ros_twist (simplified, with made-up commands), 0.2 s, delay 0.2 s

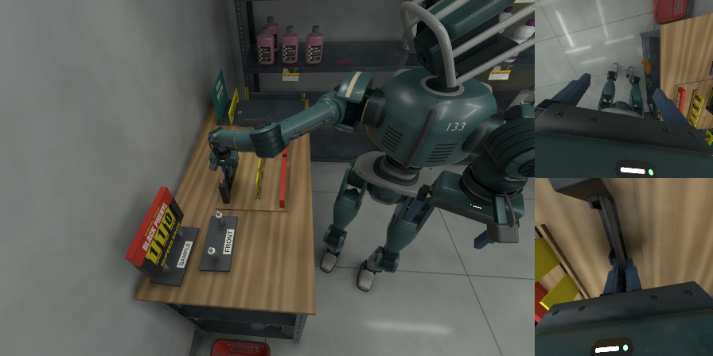R 260 -619 65, 0 -1 -100, 42 -91 1, 9. L 409 79 419, 0 0 -100, 0 -100 0, 110. Base. Camera 772 -80 863, -54 -36 -76, -50 87 -5

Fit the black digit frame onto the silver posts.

right_twist: {linear: {x: 0.000, y: 0.000, z: 0.069}, angular: {x: 0.00, y: 0.00, z: 0.00}}
right_gripper: {position: 0.000}
left_twist: {linear: {x: 0.000, y: 0.000, z: 0.000}, angular: {x: 0.00, y: 0.00, z: 0.00}}
left_gripper: {position: 0.110}
cmd_vel: {linear: {x: 0.000, y: 0.000}, angular: {z: 0.00}}
